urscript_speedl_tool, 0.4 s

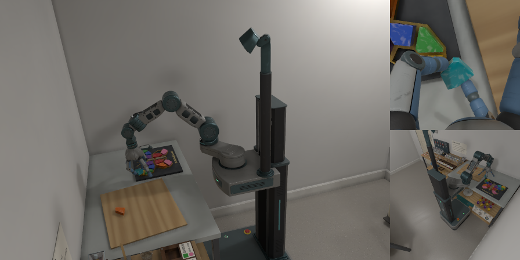R -412 971 1664, 6 100 6, -71 8 -70, 35, tips 0 -27 157, 115 0 146, 0 28 157, -115 0 146. Base. Camera 1042, -3 41 91, 100 8 0

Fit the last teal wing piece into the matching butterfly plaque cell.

speedl(in_tool([-0.110, -0.111, 0.011, 0.15, 0.17, 1.42]), a=5)
rq_move(223)
set_thumb([0.000, 0.000, 0.000])
set_index([0.000, 0.000, 0.000])
set_middle([0.000, 0.000, 0.000])
set_ring([0.000, 0.000, 0.000])
set_base([0.000, 0.000, 0.000])
